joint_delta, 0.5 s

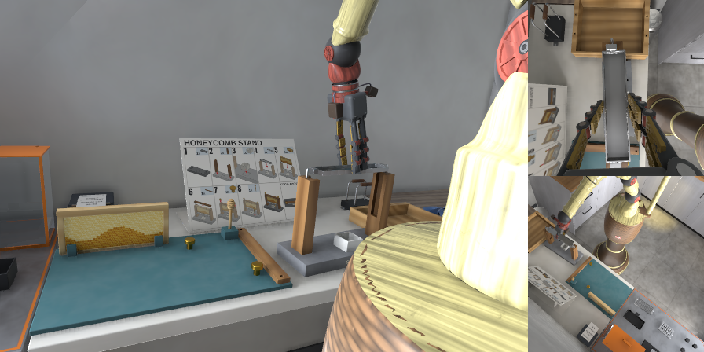R joints 38 28 10 101 -24 37 -93, 472 -435 1114, -7 -26 -96, -96 29 -1, 49. Torso joints 387. Base. Camera 23 361 1272, 67 -70 -24, -71 -70 7

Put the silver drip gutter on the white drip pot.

R513454539557426364591491 B500500500
